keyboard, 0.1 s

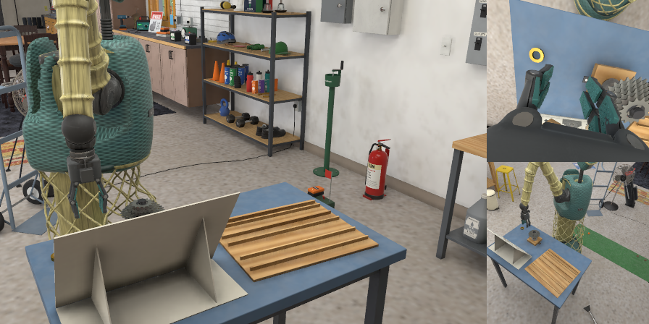R -427 573 1180, 1 100 0, 90 -1 44, 60. Base. Camera 716, 0 35 94, 100 -1 0

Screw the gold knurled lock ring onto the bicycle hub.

> a14 f12 s6 q5
